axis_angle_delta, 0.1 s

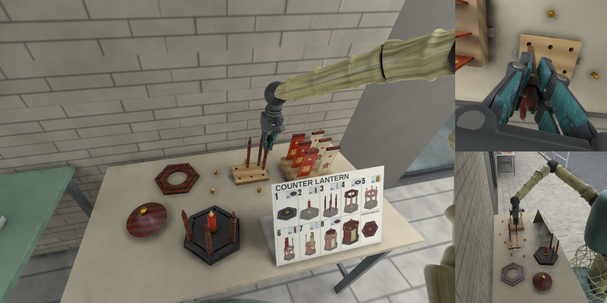R 811 -214 220, 0 1 -100, 1 100 1, 11. Base. Head -3 40. Camera 135 -5 759, 76 -4 -65, -5 -100 0

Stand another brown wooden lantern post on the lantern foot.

position: -1.4 1.9 3.2; rotation: -0.52 0.86 0.00 0.2; gripper: 0.0
base: 0.0 0.0 0.0
